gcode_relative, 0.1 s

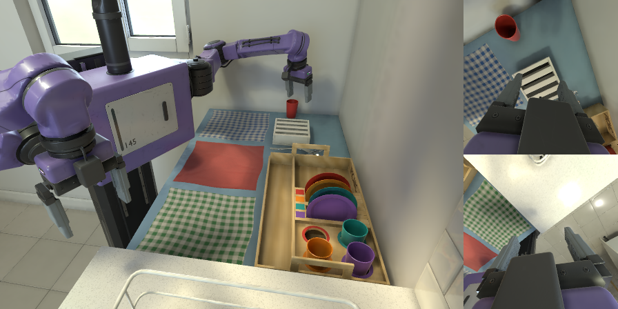R 348 -260 1067, 0 0 -100, 0 -100 0, 94. L 254 602 981, 3 24 -97, 99 -12 1, 74. Base. Camera 764 -383 1405, -56 63 -54, 76 65 -2

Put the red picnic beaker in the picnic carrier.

T2 G91 G1 X-11.5 Y12.9 Z-1.4 A0.0 B0.0 C3.8 S73.8
